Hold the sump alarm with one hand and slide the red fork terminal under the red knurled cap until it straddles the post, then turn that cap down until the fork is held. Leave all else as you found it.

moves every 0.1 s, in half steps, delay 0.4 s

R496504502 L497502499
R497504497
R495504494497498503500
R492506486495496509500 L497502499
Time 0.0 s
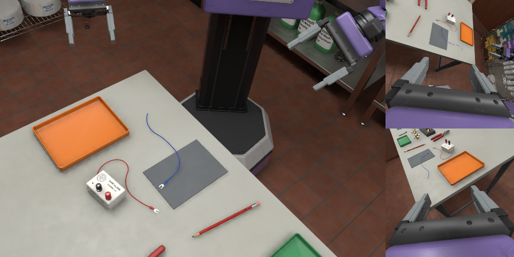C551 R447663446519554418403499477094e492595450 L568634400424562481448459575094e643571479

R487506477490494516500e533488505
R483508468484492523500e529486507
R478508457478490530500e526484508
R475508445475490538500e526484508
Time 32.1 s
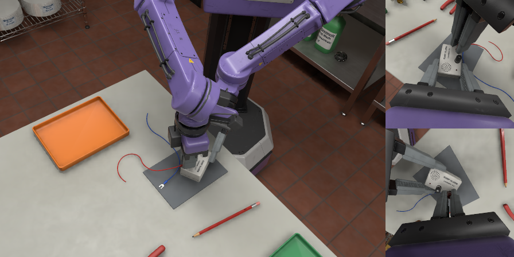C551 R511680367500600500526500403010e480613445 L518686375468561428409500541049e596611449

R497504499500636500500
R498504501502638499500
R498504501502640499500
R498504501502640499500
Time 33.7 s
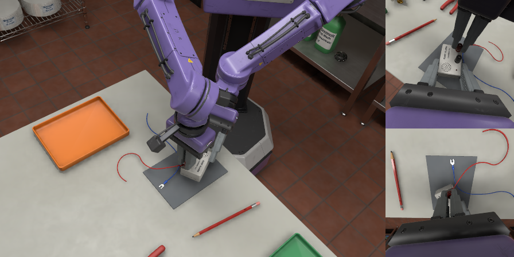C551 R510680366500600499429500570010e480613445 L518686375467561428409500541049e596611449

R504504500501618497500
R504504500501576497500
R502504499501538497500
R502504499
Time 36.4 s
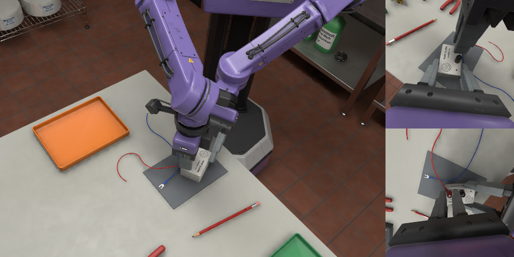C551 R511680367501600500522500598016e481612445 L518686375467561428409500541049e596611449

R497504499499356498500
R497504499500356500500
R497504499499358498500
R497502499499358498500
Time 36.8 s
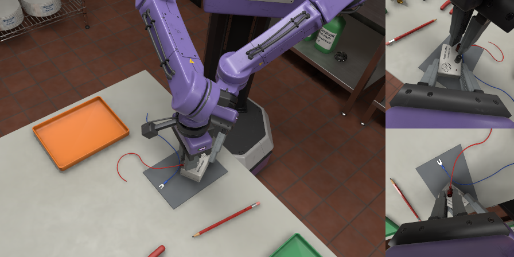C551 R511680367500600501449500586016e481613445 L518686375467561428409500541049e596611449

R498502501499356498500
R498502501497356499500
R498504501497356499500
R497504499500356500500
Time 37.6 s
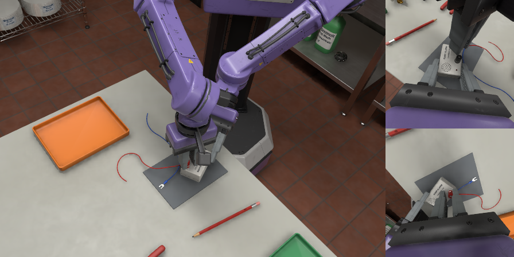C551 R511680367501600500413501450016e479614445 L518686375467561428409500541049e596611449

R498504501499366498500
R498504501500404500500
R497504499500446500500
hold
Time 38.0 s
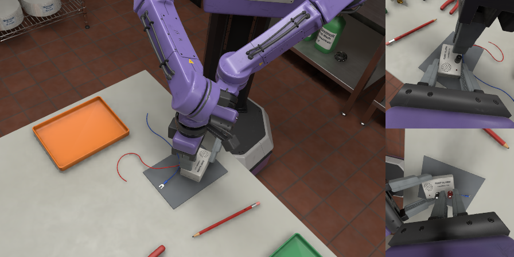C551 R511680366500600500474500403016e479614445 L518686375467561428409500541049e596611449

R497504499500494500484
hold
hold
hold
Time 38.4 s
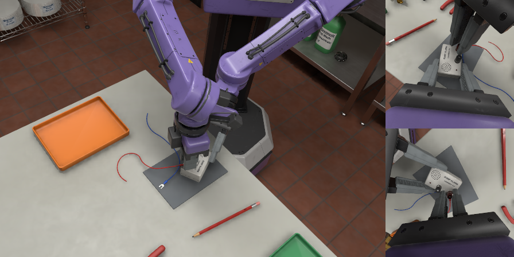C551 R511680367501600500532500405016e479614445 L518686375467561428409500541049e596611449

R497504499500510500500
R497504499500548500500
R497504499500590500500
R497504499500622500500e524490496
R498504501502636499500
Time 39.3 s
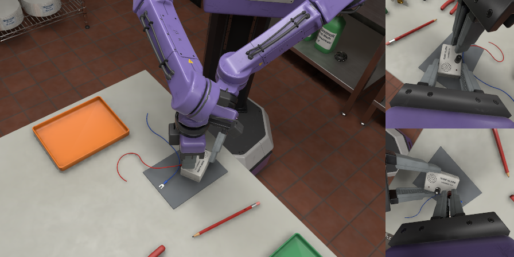C551 R511680366501600500499500400010e479614445 L518686375468561428409500541049e596611449

R499504503502642499500
R499504503502642499500
R501504502502642499500
R501504502502642499500
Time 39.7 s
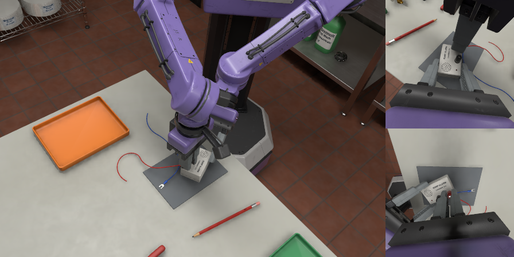C551 R511680366501600500430500429010e480614445 L518686375467561428409500541049e596611449

R502504504502644499500
R502504504502644499500
R502504504504644498500e526492495
R503504503504642498500
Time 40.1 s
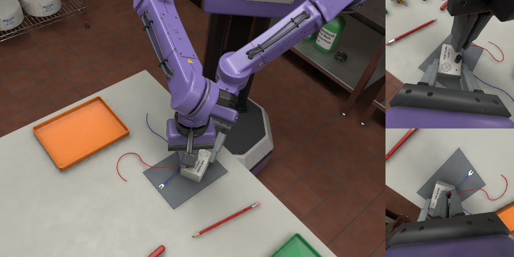C551 R511680366500600499400500498010e480613445 L518686375467561428409500541049e596611449

R503504503501642497500
R503504501502642499500
R503504501502642499500
R503504501502632499500
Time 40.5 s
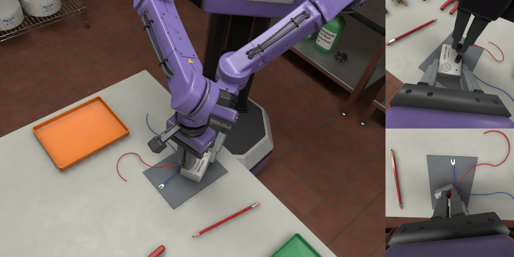C551 R510680366500600499428500569010e480613445 L518686375468561428409500541049e596611449

R503504501501596497500
hold
hold
hold
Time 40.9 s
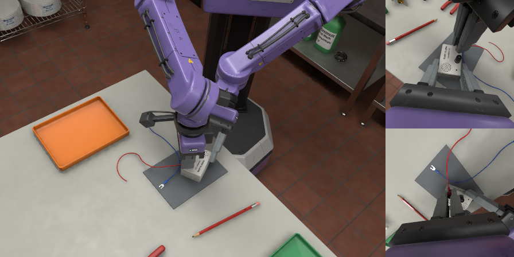C551 R510680366500600500496500600010e481612445 L518686375468561428409500541049e596611449

hold
hold
R497504499500500500500
hold
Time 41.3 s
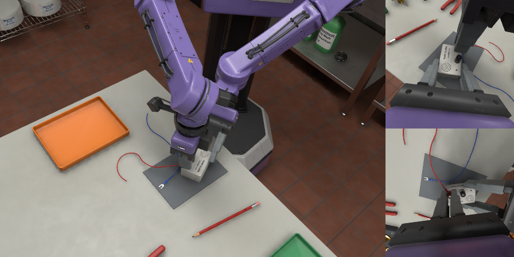C551 R510680367500600500537500593010e480612445 L518686375468561428409500541049e596611449

hold
hold
R497504499500500500500
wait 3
R497504499500500500510
R497504499500500500506
R497504499500498500500
R500502500500466500500
R502502499499422498500
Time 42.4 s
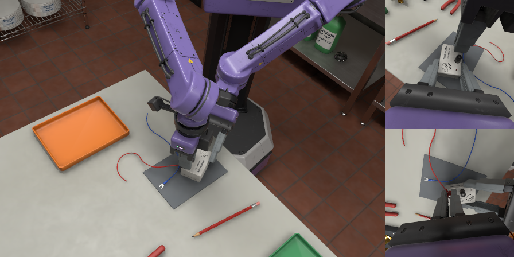C551 R510680367500600500538500592010e480612445 L518686375468561428409500541049e596611449

R502504499501384497500
R500504500499362498500
R500504500500354500500
R500504500500352500500
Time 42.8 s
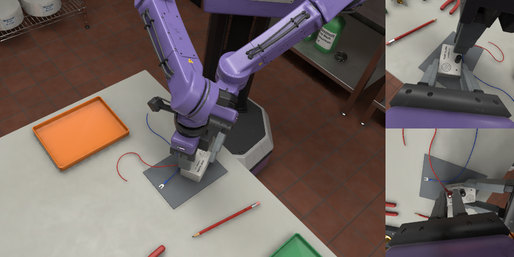C551 R510680367500600500535500594016e480612445 L518686375467561428409500541049e596611449

R497504499500352500500
R497504499499352498500
R497504499499350498500
R497502499499350498500
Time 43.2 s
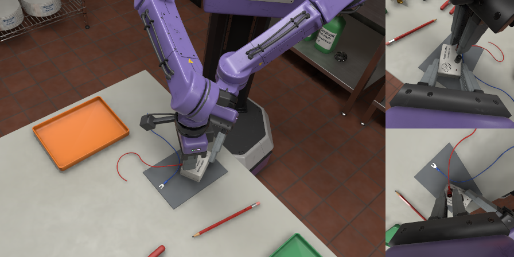C551 R511680367501600500470500595016e480613445 L518686375467561428409500541049e596611449

R497502499499350498500
R497502499499352498500
R497504499497352499500
R498504501497352499500
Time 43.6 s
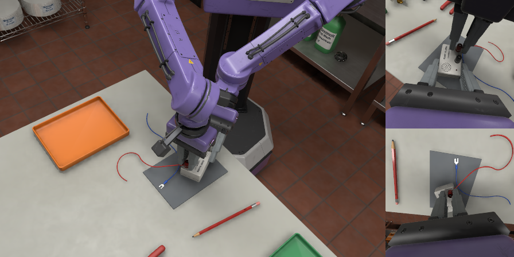C551 R511680367501600500410500544016e480614445 L518686375467561428409500541049e596611449

R498504501498350501500
R498504501500352500500
R497502499500382500500
R499504498500426500500
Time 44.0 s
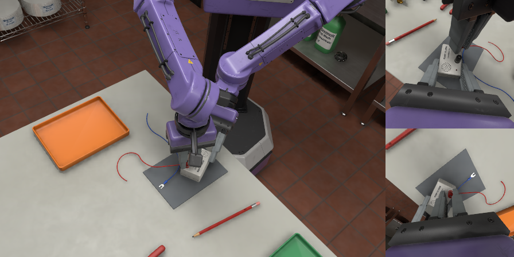C551 R511680367501600501406501465016e480614445 L518686375467561428409500541049e596611449

hold
R498504501500488500484
hold
hold
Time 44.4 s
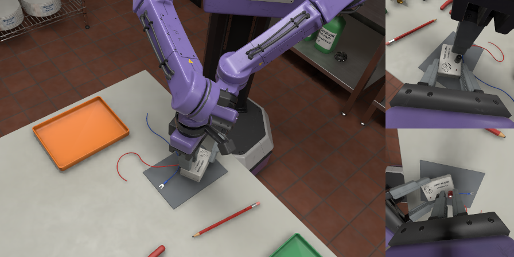C551 R511680367500600500458500409016e479614445 L518686375467561428409500541049e596611449

hold
R498504501502502499500
R498504501502530499500
R498502501502570499500
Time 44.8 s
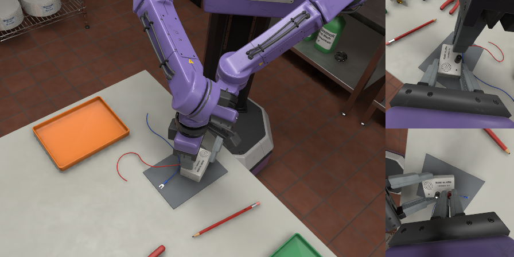C551 R511680366500600500472500404010e479614445 L518686375467561428409500541049e596611449

R498504501502606499500
R498504501502626499500
R498504501502634499500e524492496
R499504503502636499500
R499504503502638499500
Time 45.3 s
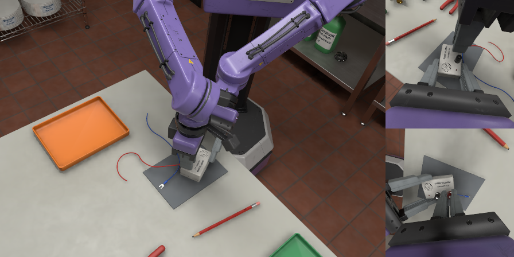C551 R511680366500600500460500408010e479614445 L518686375467561428409500541049e596611449

R501504502502638499500
R502504504502638499500
R502504504502638499500
R502504504502638499500
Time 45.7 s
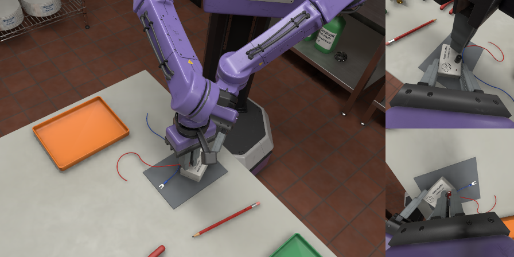C551 R511680366500600500411500454010e480614445 L518686375467561428409500541049e596611449

R503504503502638499500
R503504501502636499500
R503504501502636499500
R502504499502608499500
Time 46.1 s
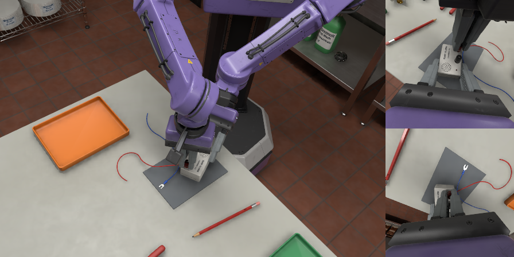C551 R510680366500600500404500527011e480614445 L518686375467561428409500541049e596611449

R502504499502570499500
R499504498
R499504498499512498500
hold
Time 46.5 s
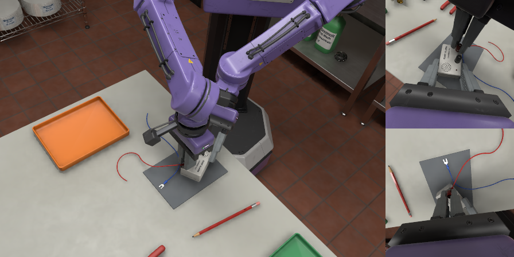C551 R511680367500600500446500584011e480613445 L518686375467561428409500541049e596611449

hold
hold
R497504499500500500510
R497504499500500500506
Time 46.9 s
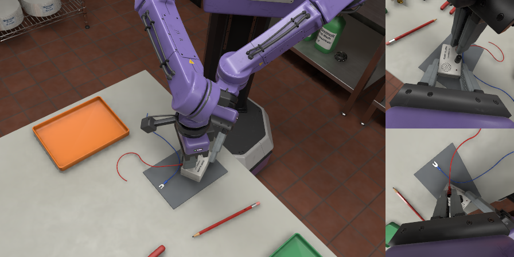C551 R511680367500600501473499596010e480614445 L518686375467561428409500541049e596611449

hold
R497502499500470500500
R497502499499428498500
R497502499499390498500
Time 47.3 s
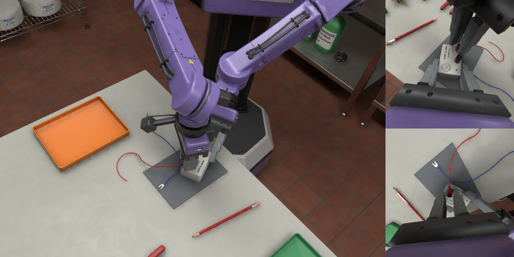C551 R511680367500600500474500596020e480613445 L518686375468561428409500541049e596611449

R497504499499370498500
R497504499500364500500
R497504499500360500500
R498504501499360498500e523490496
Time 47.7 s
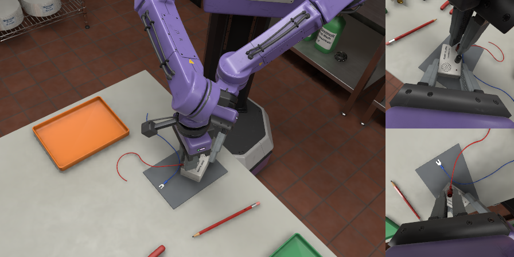C551 R511680367500600500455500589016e480614445 L518686375468561428409500541049e596611449

R498504501499358498500
R497502499499360498500
R497502499499360498500
R497502499499390498500
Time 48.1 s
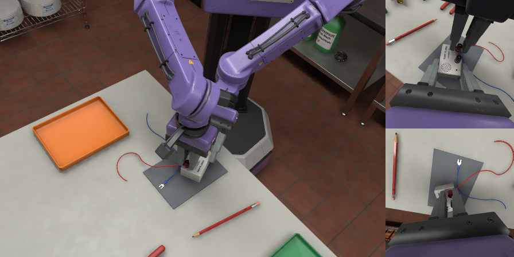C551 R511680367500600501407500536016e480614445 L518686375467561428409500541049e596611449

R497504499500430500500
hold
R497504499500490500484
hold
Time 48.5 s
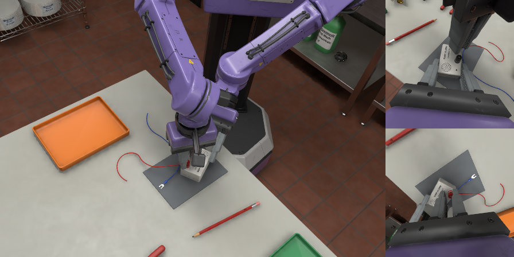C551 R511680367501600501408501461016e480613445 L518686375467561428409500541049e596611449

hold
hold
hold
R501502502500530500500
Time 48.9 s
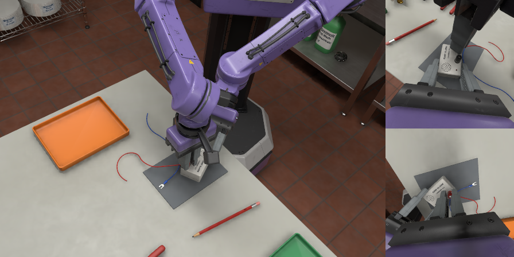C551 R511680366500600500418500443011e480614445 L518686375467561428409500541049e596611449

R501504502500572500500
R501504502500612500500
R501504502502632499500
R501504502502640499500
R501504502502644499500
R501504502502644499500
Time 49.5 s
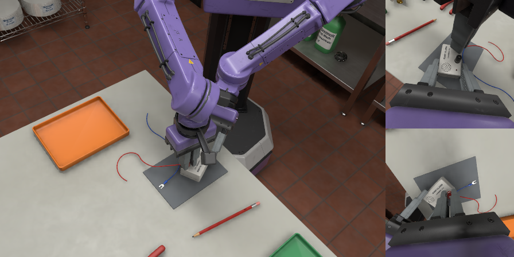C551 R511680366500600500412500453011e480614445 L518686375467561428409500542049e596611449

R503504501500644500500
R502504499500644500500
R502504499500644500500
R500504500499614498500
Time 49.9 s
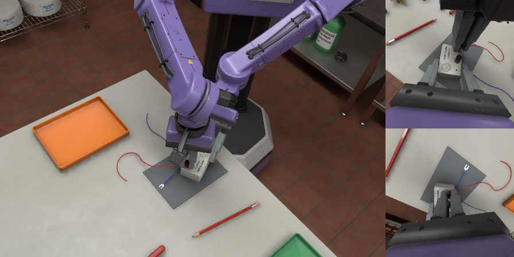C551 R510680366500600500403500523011e480614445 L518686375467561428409500541049e596611449

R500504500499572498500
hold
hold
hold
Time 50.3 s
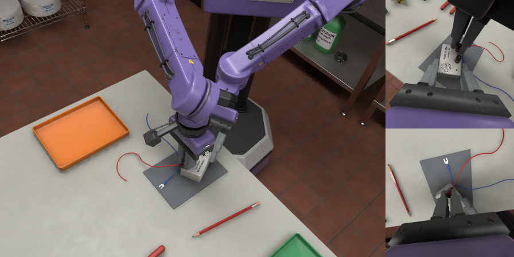C551 R511680367500600500445500584011e480613445 L518686375467561428409500541049e596611449

hold
R497502499502502499510
R497502499502502499506
hold
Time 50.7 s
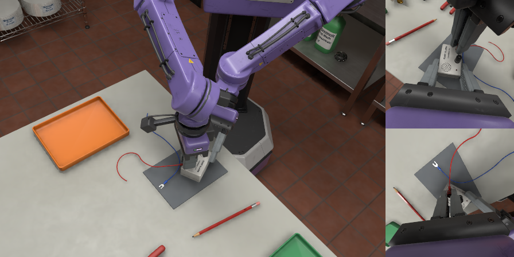C551 R511680367500600500473500596010e480613445 L518686375467561428409500541049e596611449

R498504501500500500500
R497504499500498500500
R497504499500470500500
R497502499500428500500
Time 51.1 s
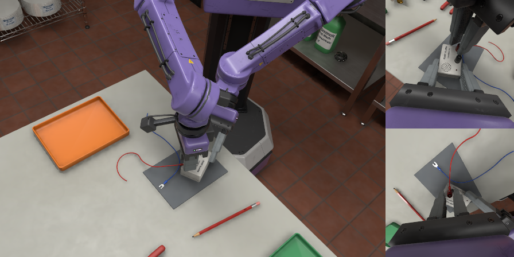C551 R511680367501600500474500597017e480613445 L518686375467561428409500541049e596611449

R498504501499390498500
R498502501499370498500
R497504499499362498500
R497502499500360500500
